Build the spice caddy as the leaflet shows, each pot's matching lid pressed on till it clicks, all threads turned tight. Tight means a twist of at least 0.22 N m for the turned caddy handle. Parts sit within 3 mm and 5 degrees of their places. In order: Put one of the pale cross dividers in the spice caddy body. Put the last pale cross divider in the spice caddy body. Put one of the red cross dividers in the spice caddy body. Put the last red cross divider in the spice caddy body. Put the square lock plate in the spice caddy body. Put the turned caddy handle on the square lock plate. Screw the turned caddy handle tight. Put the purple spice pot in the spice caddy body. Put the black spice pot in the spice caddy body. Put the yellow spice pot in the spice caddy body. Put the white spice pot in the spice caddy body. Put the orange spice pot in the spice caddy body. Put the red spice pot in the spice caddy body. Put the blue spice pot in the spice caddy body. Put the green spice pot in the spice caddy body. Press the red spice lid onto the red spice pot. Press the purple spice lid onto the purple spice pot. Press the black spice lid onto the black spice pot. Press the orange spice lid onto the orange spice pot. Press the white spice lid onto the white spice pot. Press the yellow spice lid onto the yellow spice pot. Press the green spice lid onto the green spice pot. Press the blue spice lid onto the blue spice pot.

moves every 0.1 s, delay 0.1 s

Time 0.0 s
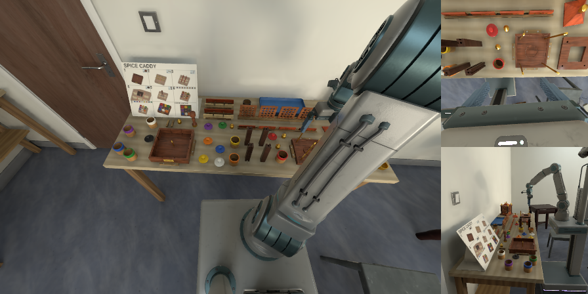C556 R597626354500600500600500501110e551523293 E499556

hold
B505500500
B518500500
B534500499
B548500499
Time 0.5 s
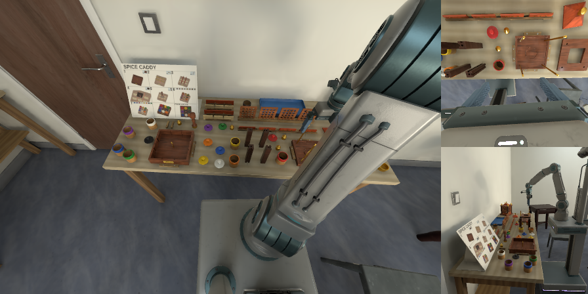C555 R597626355500600500600500501110e551523293 E499556

B555500498
B554500498
B546500498
B532500499
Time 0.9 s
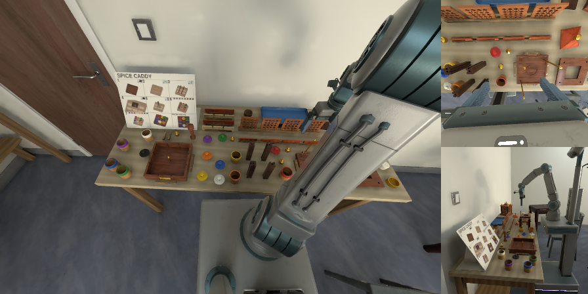C556 R597627354500600500600500501110e551523290 E499556

B515500500
hold
hold
hold
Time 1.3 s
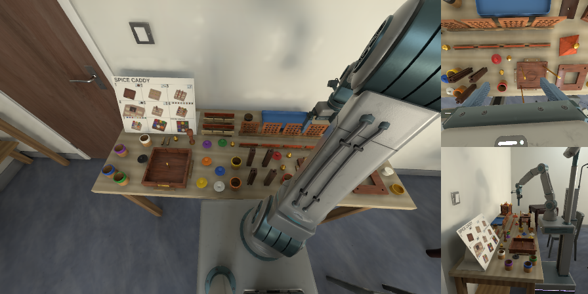C556 R597626354500600500600500501110e551523294 E499556

hold
hold
hold
E494502
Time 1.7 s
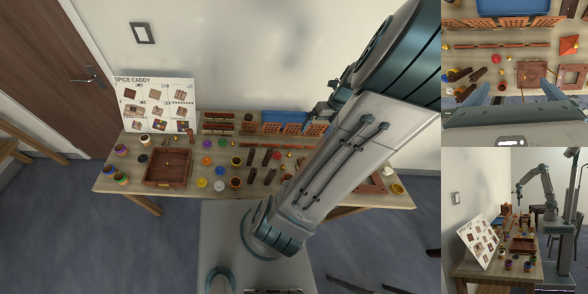C556 R597626354500600500600500501110e551523293 E499556

E474507
E450513
E435516
E443514
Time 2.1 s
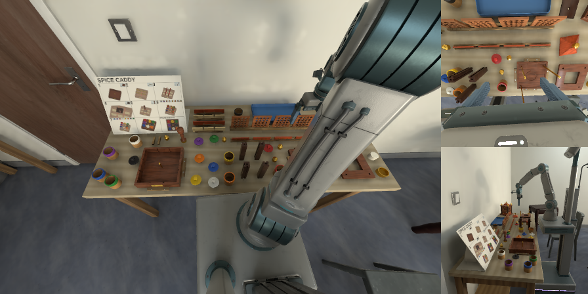C557 R582626365500600500599500513110e544523299 E493558

hold
hold
hold
hold
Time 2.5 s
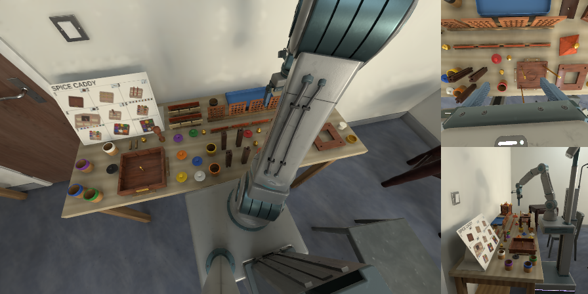C560 R560625377500600500596500528110e533522306 E484560

hold
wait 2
R494502502500498500500
R486504504500495500500
R473509509500490500500
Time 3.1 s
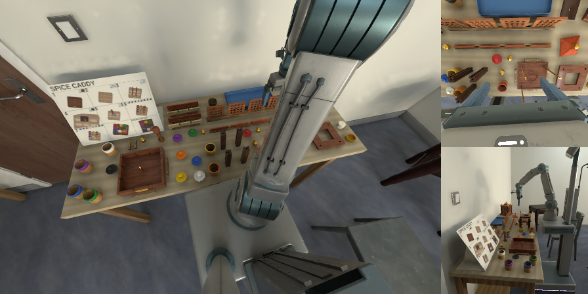C560 R558626378500600500595500530110e533522307 E483560

R462512512500485500500
R454515515500482500500
R450516516500481500460
R449516517500481500460
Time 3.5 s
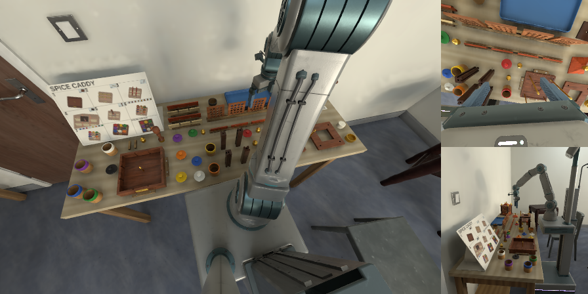C560 R545630382500600500588500547110e530523310 E483560

R449516517500481500460
R449516517500480500460
R449517516500480501460
R449516516500481501487
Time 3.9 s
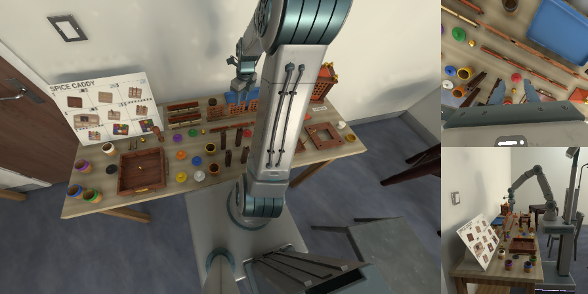C560 R521638390501600499569500572029e526527318 E483560

R449516516501481500500
R448516516501481500500
R448517517500480500500
R449517517500481501500
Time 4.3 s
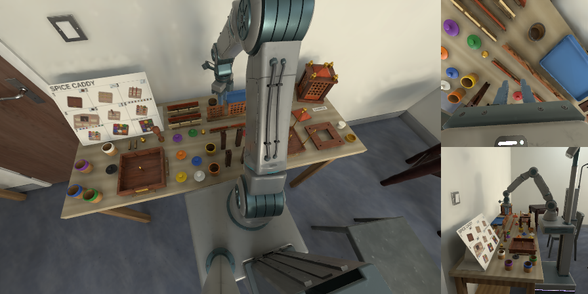C560 R500645397501600500547500588026e520532328 E483560

R449516517500481501500
R450516516501481500500
R449517516501480500500
R449518516500480500500
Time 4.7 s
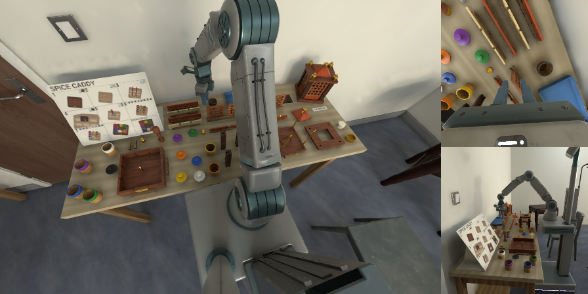C560 R481651403501600500524500597026e511541339 E483560

R450519516500481501500
R452522516500482501500
R454526515501483501500
R460530513501485500500
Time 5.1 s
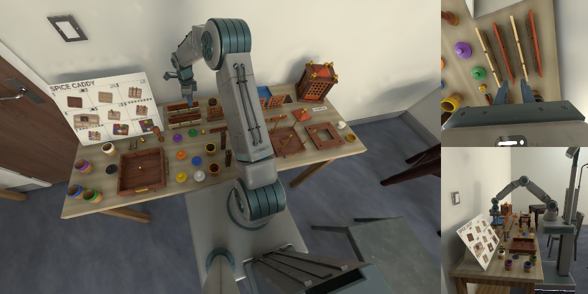C560 R458660411500600499493501600026e502553349 E483560

R467531510501487500500
R480526506500492500500
R491518503
R498509501
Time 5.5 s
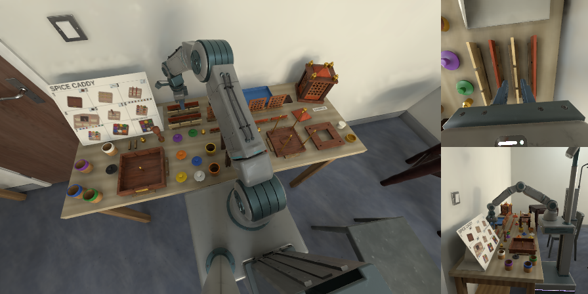C560 R447672414501600499478501598026e493567355 E483560

hold
hold
R501500500500499500500
hold
hold
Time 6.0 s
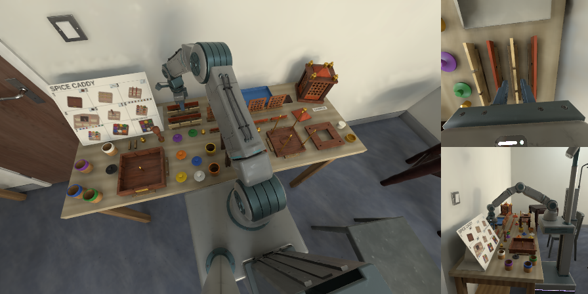C560 R446673415501600500478500597026e492569356 E483560

R501509501
R501518502
R501521502
R500515501
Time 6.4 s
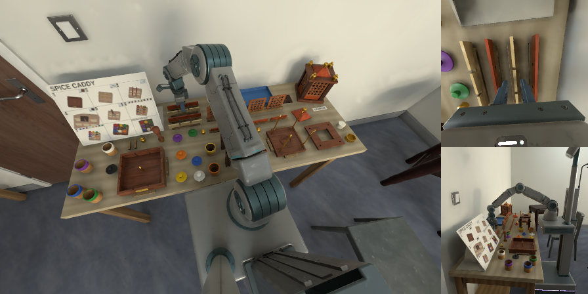C560 R447676415501600500477500597026e492571357 E483560

R500508500
R500503500501500500474
R500502500
hold
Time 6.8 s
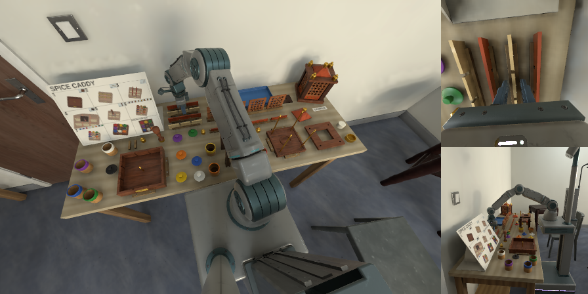C560 R447681415501600500477500597014e491573358 E483560

hold
hold
hold
R501494500
R501484499
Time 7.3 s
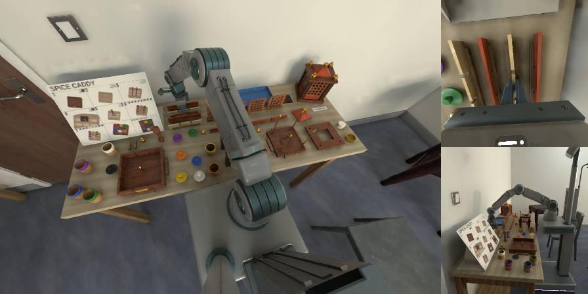C560 R447681415501600500477500597005e491573358 E483560

R502468496
R503456491
R507452480
R510455469
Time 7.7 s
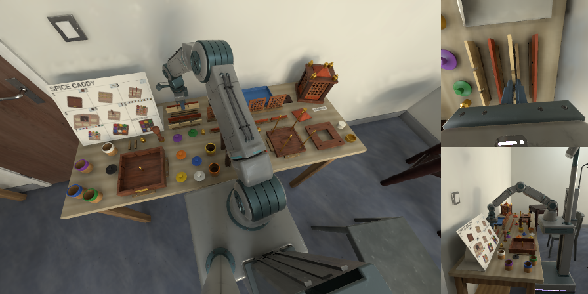C560 R447670414501600501477500597005e494565354 E483560

R510462458
R507470451
R502478445
R496484443
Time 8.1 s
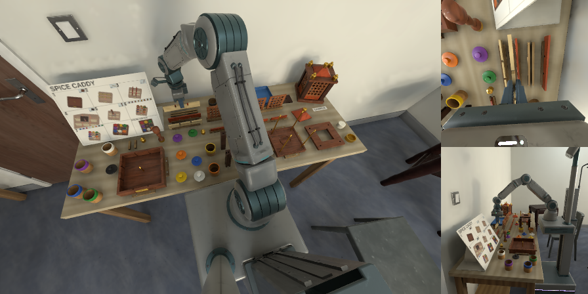C560 R451654398501600501478499597005e499547342 E483560

R490489443
R486493444
R480496445
R477497445
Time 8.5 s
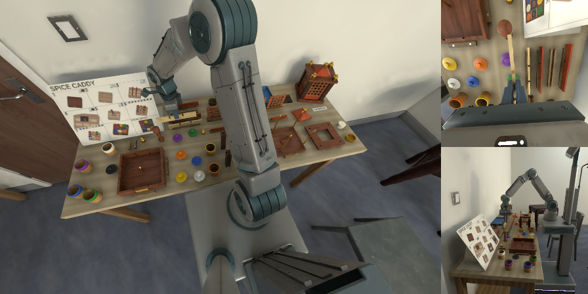C560 R447649375501600501478499597005e499536328 E483560

R473499447
R471501449
R469503450
R468505451
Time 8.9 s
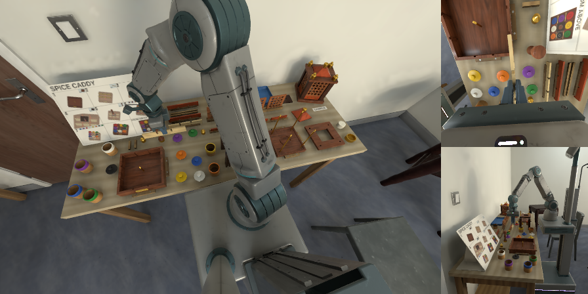C560 R437649353501600501477499597005e494533319 E483560

R467507451
R467510453
R466515455
R467521457
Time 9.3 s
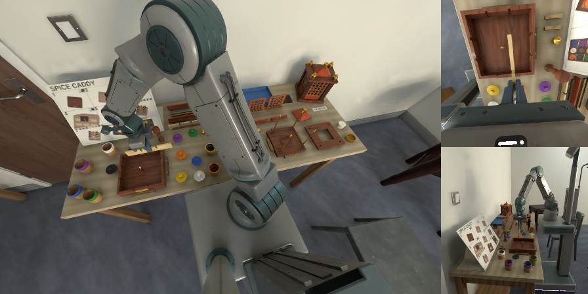C560 R423651333501600501477499597005e485534313 E483560

R472529464
R479534473
R488530484
R495521493
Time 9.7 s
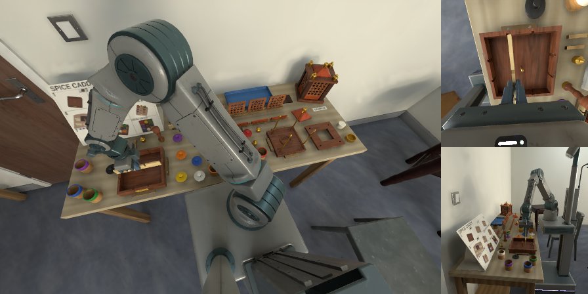C560 R411663318501600501477500597005e472541310 E483560

R499510499
hold
hold
hold
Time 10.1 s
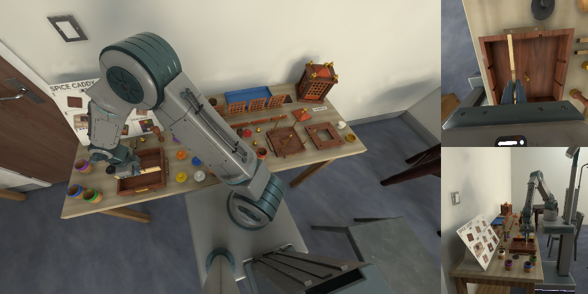C560 R410668316501600501477500597005e468544311 E483560

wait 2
R500501500500500503500
R500503500499500506500
R500507500
R500509500
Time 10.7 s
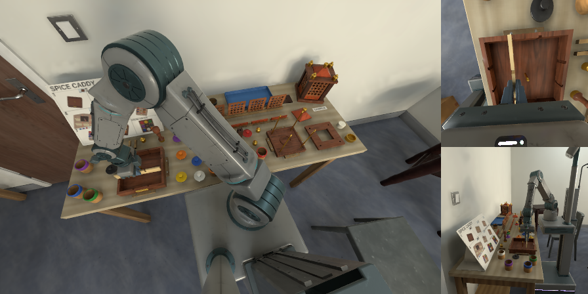C560 R410669316496600500477499597005e469543311 E483560

R500508500
R501505501
R502506501500500499500
R501508500501500498500
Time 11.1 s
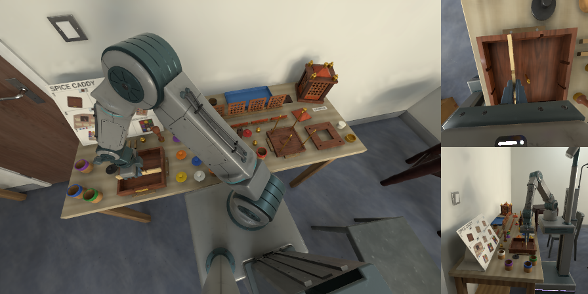C560 R410672316495600500477499597005e468545312 E483560

R499511500501500497500
R499512500501500496500
R500514500
R500513500
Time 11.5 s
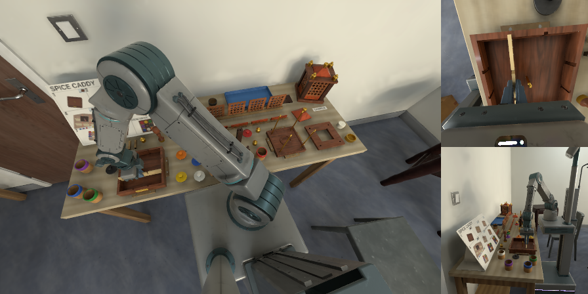C560 R410677316500600501477499597005e464548312 E483560

R500508499
R500503500
R500502500
hold
R500502500500500500512
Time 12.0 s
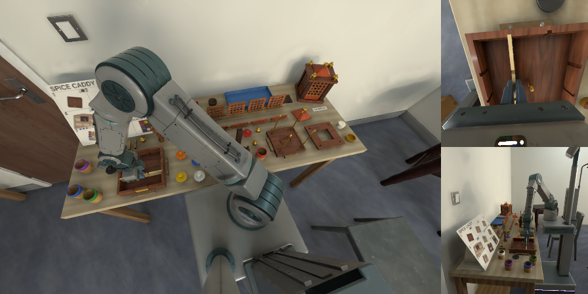C560 R410679316500600501477499597005e462550312 E483560

hold
hold
hold
R500498500
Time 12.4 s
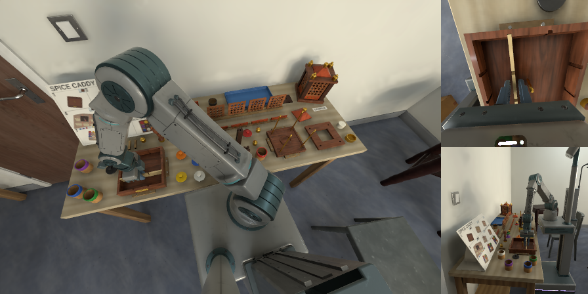C560 R410680316501600501477499597017e462550312 E483560

R500493500
R501485501
R503470504
R505458508
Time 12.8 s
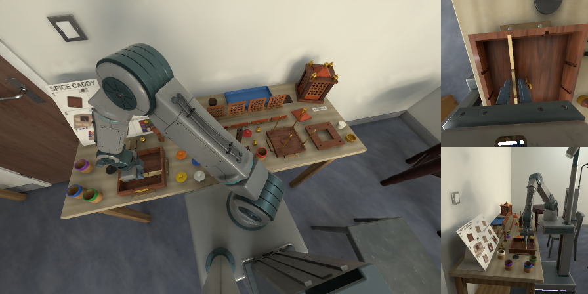C560 R410676316500600501477499597017e463549311 E483560

R509453516
R514455525
R519464536
R523475543
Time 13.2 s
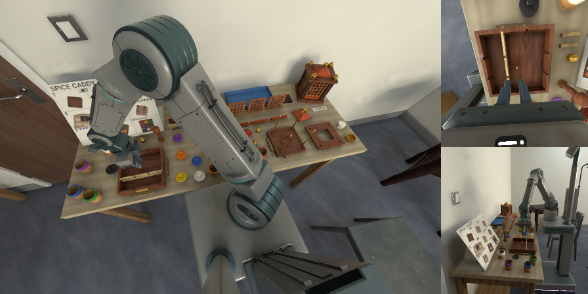C560 R413659322500600501477499597017e475539312 E483560

R526488548
R527496550500500500509
R528503550
R528508550
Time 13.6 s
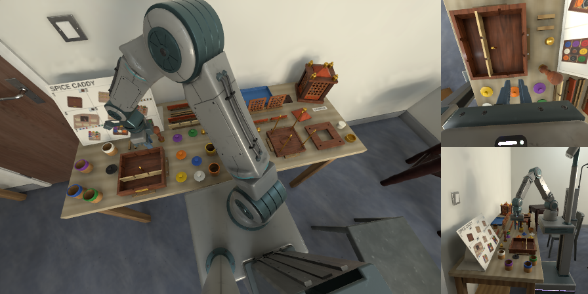C560 R425652344500600501477499597017e486536317 E483560

R527512549
R526514549
R527514549
R527514549
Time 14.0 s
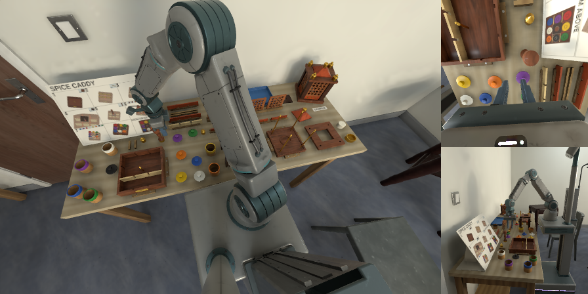C560 R436657364500600501477499597026e491539327 E483560

R526515549
R525518548
R523522543
R520525536
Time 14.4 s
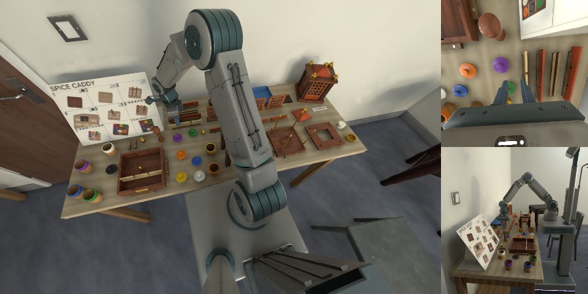C560 R447664384500600500477500597026e495546338 E483560

R513522523500500500500
R506517511
R502509502
R500503500
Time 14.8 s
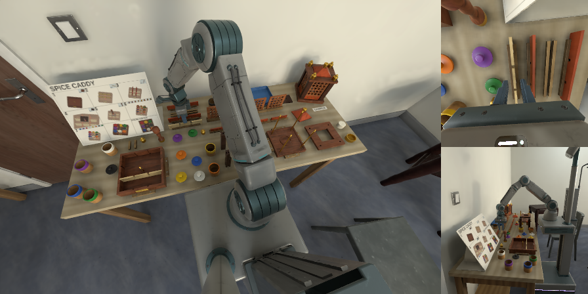C560 R452672392500600500477500597026e497553346 E483560

hold
hold
R500510500
R500519499
R500521499
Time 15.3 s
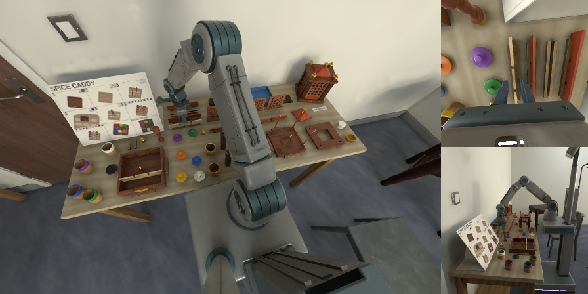C560 R452674392500600500477500597026e496554347 E483560

R500515500
R500508500
R500504500500500500474
hold
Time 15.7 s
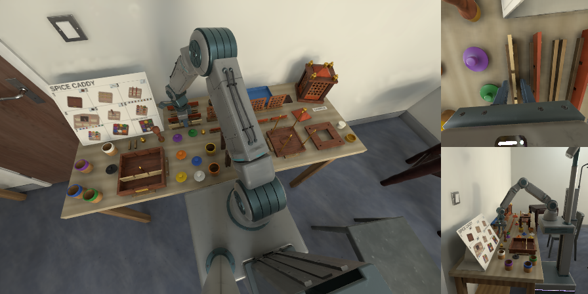C560 R452681392500600500477500597026e494558349 E483560

R500501500
hold
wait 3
R500494500
R500485500
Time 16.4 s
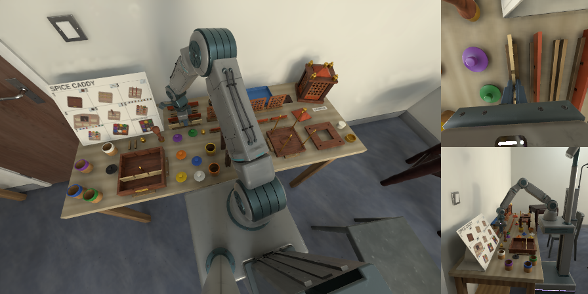C560 R452681392501600500477500597005e494558350 E483560

R499470499
R497458498
R491450494
R484449489
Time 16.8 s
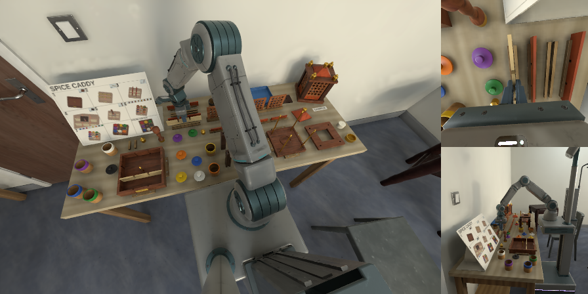C560 R451671392500600501477500597005e497552346 E483560

R475453482
R469461476
R463473469
R461484465
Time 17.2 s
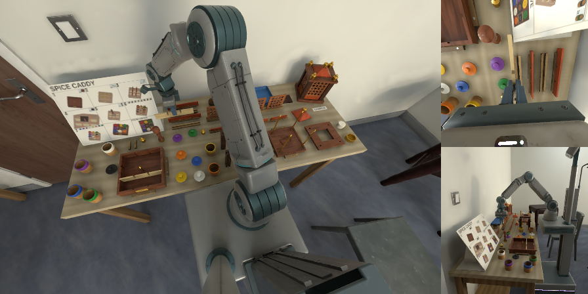C560 R442651385500600501478500597005e496543336 E483560

R461493461
R463500458
R465505455
R467508454
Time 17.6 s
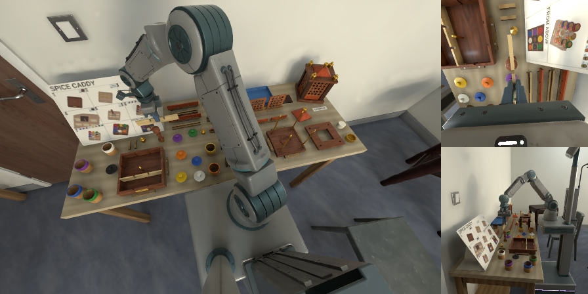C560 R426647369501600501478500597005e488542329 E483560

R471511452
R474514451
R478518451
R481523453
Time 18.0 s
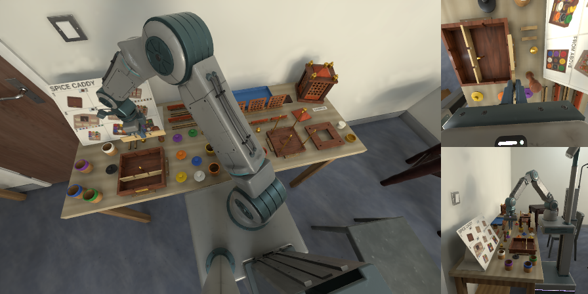C560 R413652350501600501478499597005e480542323 E483560

R486529460
R490533469
R495528482
R498520492
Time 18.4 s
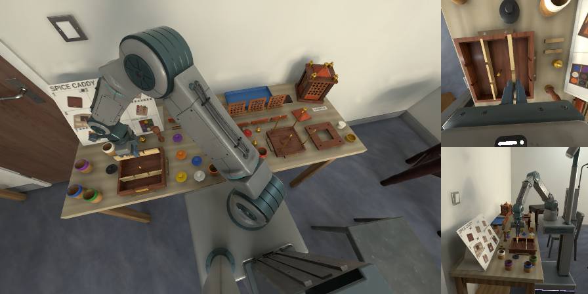C560 R407663333501600501477499597005e471546318 E483560

R500510499
hold
hold
R501499500
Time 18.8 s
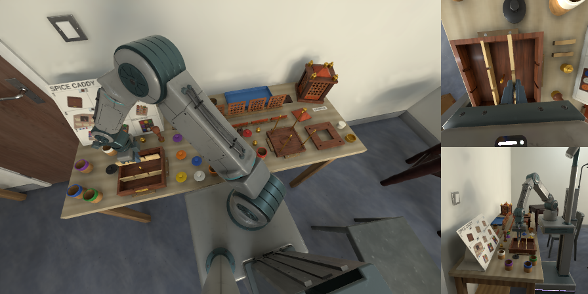C560 R406669331500600501477500597005e468549318 E483560

R501499500500500501500
R500501500499500503500
R500502500499500505500
R501506500
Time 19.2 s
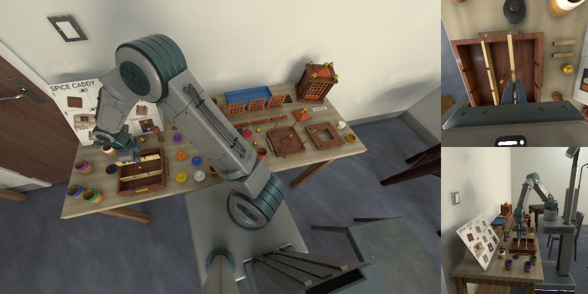C560 R406669331498600500477500597005e469548319 E483560

R501508500
R501508500
R501506501
R501506500500500499500
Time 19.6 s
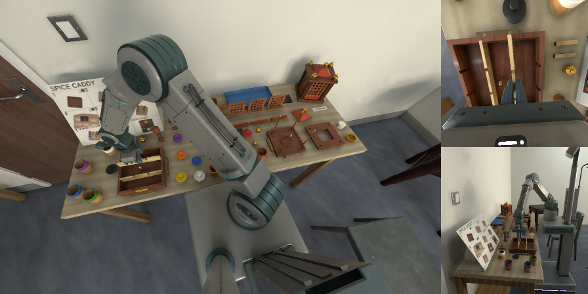C560 R407672331496600500477499597005e469549320 E483560

R500508500500500498500
R499511500501500497500
R500512500501500497500
R500513500501500498500
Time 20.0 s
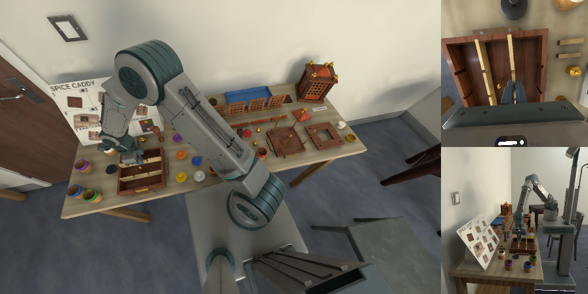C560 R407676331499600500477499597005e466551320 E483560

R500513500
R500508500
R500503500
hold
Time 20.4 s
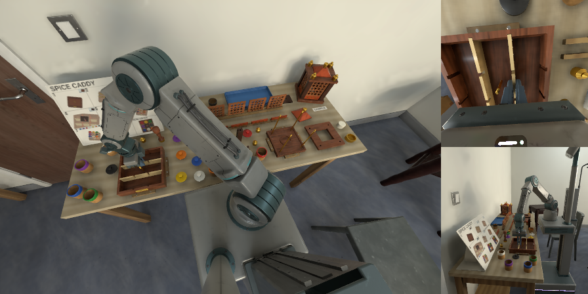C560 R406680331500600501477499597005e463554320 E483560

hold
R500501500500500500512
hold
hold
R500500500
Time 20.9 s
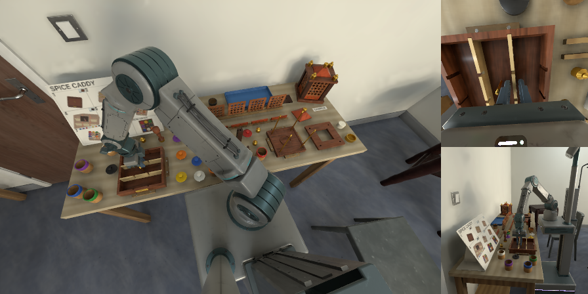C560 R407680331500600501477499597017e463554320 E483560

R500496500
R500490500
R502478503
R505464507
